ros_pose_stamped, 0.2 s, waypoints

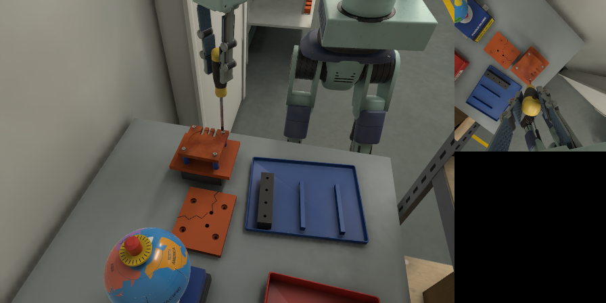R 417 -340 273, 0 -1 -100, -62 -79 1, 32. Base. Camera 902 -241 589, -65 -12 -75, -14 99 -3
pose: {position: {x: 0.4171, y: -0.3398, z: 0.2730}, orientation: {x: 0.945, y: -0.327, z: 0.004, w: 0.005}}
gripper: {position: 0.0320}
base: {forward: 0.0000, left: 0.0000, turn_left: 0.000}

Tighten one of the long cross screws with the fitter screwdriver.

pose: {position: {x: 0.4175, y: -0.3386, z: 0.2727}, orientation: {x: 0.994, y: -0.107, z: 0.004, w: 0.004}}
gripper: {position: 0.0230}
base: {forward: -0.0001, left: 0.0000, turn_left: 0.000}
